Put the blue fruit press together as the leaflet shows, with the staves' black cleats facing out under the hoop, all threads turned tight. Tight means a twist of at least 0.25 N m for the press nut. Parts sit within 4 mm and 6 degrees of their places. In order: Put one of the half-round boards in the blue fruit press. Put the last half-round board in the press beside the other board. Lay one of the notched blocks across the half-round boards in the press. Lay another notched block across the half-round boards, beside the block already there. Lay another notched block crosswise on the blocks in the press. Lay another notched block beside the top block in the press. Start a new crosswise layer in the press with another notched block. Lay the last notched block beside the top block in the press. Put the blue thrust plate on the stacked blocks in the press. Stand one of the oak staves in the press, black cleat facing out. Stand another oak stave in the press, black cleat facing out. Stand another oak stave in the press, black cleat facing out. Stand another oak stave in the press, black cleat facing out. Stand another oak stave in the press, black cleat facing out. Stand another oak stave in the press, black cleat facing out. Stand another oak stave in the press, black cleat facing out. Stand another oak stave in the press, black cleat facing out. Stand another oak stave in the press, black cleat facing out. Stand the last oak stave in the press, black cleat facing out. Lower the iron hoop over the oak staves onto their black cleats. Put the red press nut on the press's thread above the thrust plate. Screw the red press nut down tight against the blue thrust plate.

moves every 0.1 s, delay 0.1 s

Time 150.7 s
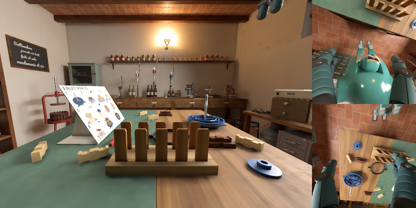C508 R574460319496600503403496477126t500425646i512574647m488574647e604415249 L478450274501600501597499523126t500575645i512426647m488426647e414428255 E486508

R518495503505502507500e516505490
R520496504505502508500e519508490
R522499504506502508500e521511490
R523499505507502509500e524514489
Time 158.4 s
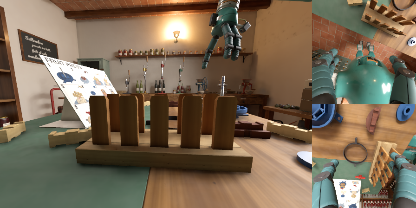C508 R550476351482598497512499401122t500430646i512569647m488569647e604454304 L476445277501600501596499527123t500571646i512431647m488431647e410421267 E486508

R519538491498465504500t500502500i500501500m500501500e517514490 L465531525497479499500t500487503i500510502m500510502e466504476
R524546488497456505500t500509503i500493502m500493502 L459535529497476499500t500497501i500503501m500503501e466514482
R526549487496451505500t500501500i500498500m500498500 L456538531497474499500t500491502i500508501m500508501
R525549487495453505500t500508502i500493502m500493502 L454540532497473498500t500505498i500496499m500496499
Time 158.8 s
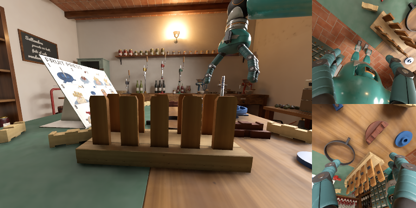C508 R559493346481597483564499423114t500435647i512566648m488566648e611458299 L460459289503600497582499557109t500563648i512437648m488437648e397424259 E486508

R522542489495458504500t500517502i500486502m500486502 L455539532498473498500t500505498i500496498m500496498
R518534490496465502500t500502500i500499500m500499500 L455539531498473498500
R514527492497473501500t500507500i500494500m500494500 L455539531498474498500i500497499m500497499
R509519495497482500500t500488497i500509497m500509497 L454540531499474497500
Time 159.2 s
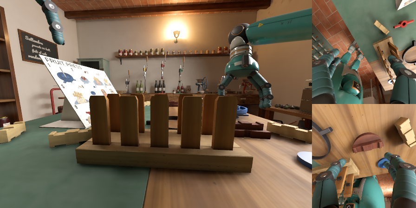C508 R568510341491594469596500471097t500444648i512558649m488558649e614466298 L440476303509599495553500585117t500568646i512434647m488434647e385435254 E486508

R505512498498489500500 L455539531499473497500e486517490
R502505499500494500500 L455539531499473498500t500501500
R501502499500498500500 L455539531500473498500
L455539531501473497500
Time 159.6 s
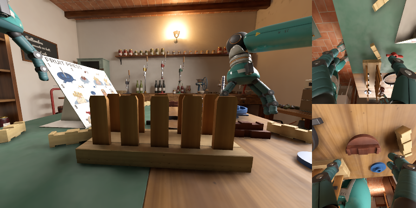C508 R570515340495594466599500486113t500435646i512564647m488564647e614468298 L421493317515599497515501599119t500569646i512432647m488432647e379443251 E486508

L455539531501473497500
L457538530501475497500
L460535528501476498500
L467529523501480498500
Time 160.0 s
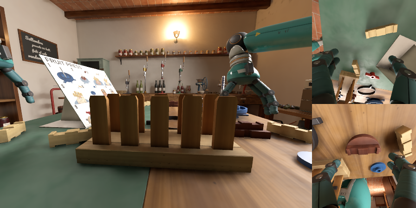C508 R570515340495594466599500485114t500434646i512565646m488565646e614468298 L401510330520598505476500597120t500569646i512432647m488432647e377452253 E486508

L474523519501484498500
L482517513501489499500
L489510508501493500500
L495505504
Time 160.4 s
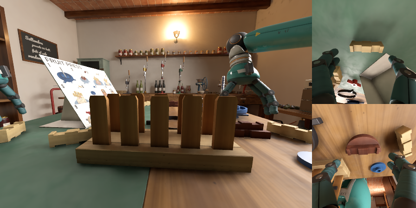C508 R570515340495594466599500485114t500434646i512565646m488565646e614468298 L391519338521597510455501589120t500569646i512432647m488432647e378458256 E486508

L498501502500499500500
hold
hold
hold
hold
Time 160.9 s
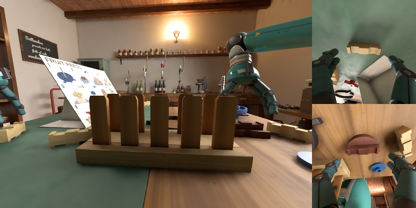C508 R570515340495594466599500485114t500434646i512565646m488565646e614468298 L390519338520597510454501589120t500569646i512432647m488432647e379459257 E486508

hold
R500504502500500501500t500506500i500494500m500494500 L500501500
R500509503499501501500
R500514502
R500517501i500494500m500494500
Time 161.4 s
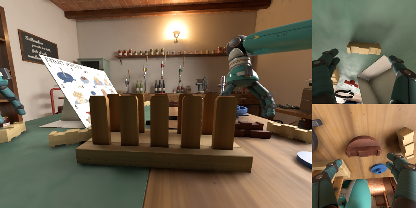C508 R570517341494593465599500485105t500439646i512560646m488560646e613469298 L390520338520597510454501589120t500569646i512432647m488432647e379459257 E486508

R500516500t500501500i500494500m500494500
R500513499t500501500i500494500m500494500
R500509499t500503499i500494500m500494500
R500506500t500504499i500494500m500494500
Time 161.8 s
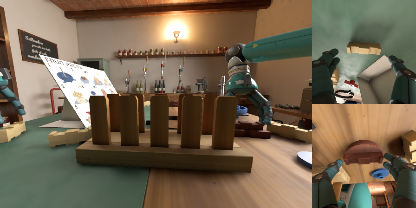C508 R570524341494593465599500484097t500440646i512554646m488554646e614471298 L390520338520597510454501589120t500569646i512432647m488432647e379459257 E486508

R500504500t500504500i500494500m500494500
Rt500504500i500494500m500494500
Rt500502501i500498501m500498501
Rt500509501i500494501m500494501
Rt500516501i500489500m500489500
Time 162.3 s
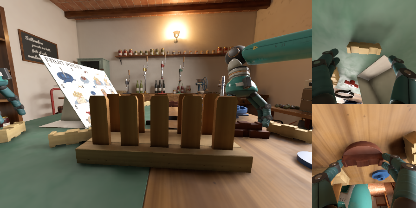C508 R570525341494593465599500484089t500443645i512549647m488549647e614472298 L390520338520597510454501589120t500569646i512432647m488432647e379459257 E486508

Rt500518501i500487500m500487500
R500500500t500519500i500485499m500485499
R500493501
R501486503500503500500
R504481509500515500500
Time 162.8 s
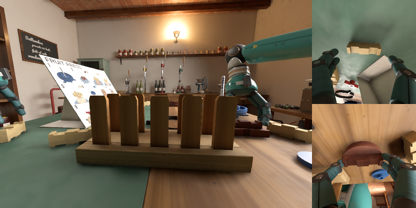C508 R570523341494593465599500484087t500445646i512548647m488548647e614472298 L390520338520597510454501589120t500569646i512432647m488432647e379459257 E486508

R507479516500527500500
R509480523501538500500
R510483527501545499500
R511485529501549499500
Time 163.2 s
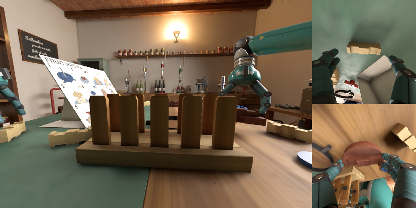C508 R573515349479593471582501442087t500445646i512548647m488548647e614469298 L390520338520597510454501589120t500569646i512432647m488432647e379459257 E486508

R511486529501549499500
R511486528501549499500e506490494
R510487528501548499500e505488494
R510488528501549499500
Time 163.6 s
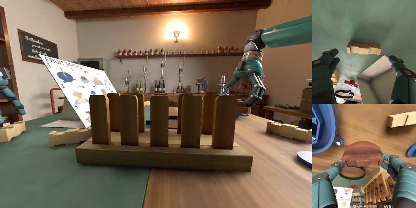C508 R577508362466594493521500402087t500445646i512548647m488548647e616465296 L390519338520597510454501589120t500569646i512432647m488432647e379459257 E486508

R510489529501549500500
R510495528500548500500
R510496529500549499500
R509498530501549499500
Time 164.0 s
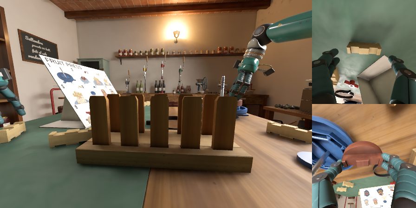C508 R582505375470594517450500413087t500445646i512548647m488548647e617462294 L390520338520597510454501589120t500569646i512432647m488432647e379459257 E486508

R509499530501548499500
R509501529501547500500
R508502527501543500500
R506503523500536500500
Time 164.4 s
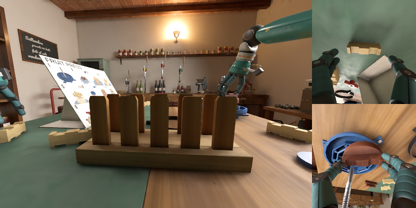C508 R586505389489594532406500467087t500445646i512548647m488548647e613462298 L390520338520597510454501589120t500569646i512432647m488432647e379459257 E486508

R504502518500529500500
R503502513501521499500
R503501508501513499500
R502500503500506500500
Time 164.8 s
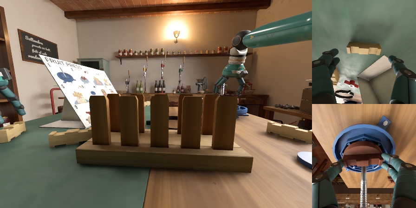C508 R588506396502594534400500505087t500445646i512548647m488548647e606463304 L390520338520597510454501589120t500569646i512432647m488432647e379459257 E486508

R501500501500502500500
R500500500
hold
hold
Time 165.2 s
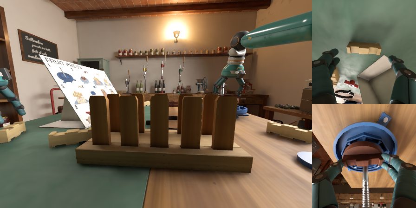C508 R588506397503594534400500509087t500445646i512548647m488548647e604464305 L390520338520597510454501589120t500569646i512432647m488432647e379459257 E486508

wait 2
R500501504 L500503499501499500500t500495500i500505500m500505500
R499502509501499501500 L501508499502499500500
R498503511502498502500 L500513499i500505500m500505500
R498503510502499502500 L500516500t500497500i500505500m500505500
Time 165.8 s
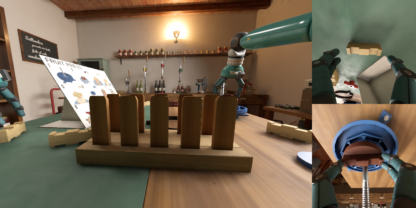C508 R588507398502594534400500508087t500445646i512548647m488548647e603464306 L390521338520597512453499588112t500565646i512436647m488436647e378459256 E486508

R499507506 L500515500i500505500m500505500
R499512502 L500513500t500498500i500505500m500505500
R500515500 L500508500t500497500i500505500m500505500
R500514499 L500505500t500497500i500505500m500505500
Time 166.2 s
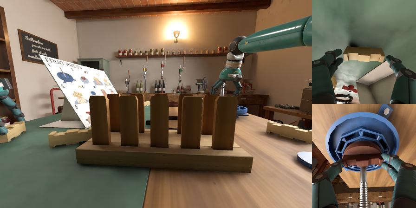C508 R588510401500593536400498507087t500445646i512548647m488548647e601466308 L390528338521597512453499588104t500562646i512442647m488442647e378462256 E486508

R500512499 L500503500t500497500i500505500m500505500
R501509500 L500502500t500497500i500505500m500505500
R500505500 Lt500496500i500505500m500505500
Lt500498500i500505500m500505500
